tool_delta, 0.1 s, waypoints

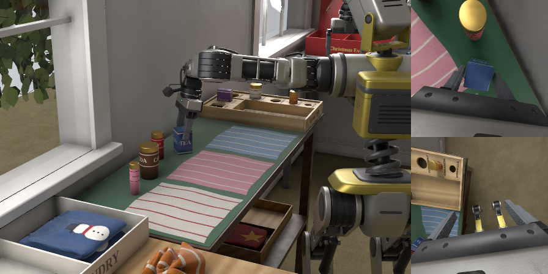R 504 407 2015, 0 100 0, 100 0 -2, 110. L -69 614 1728, -19 98 -7, -34 0 94, 63. Base. Camera 678, 0 34 94, 100 -1 0

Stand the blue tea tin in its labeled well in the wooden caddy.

R500499500 L500500500500500500495 B500500500
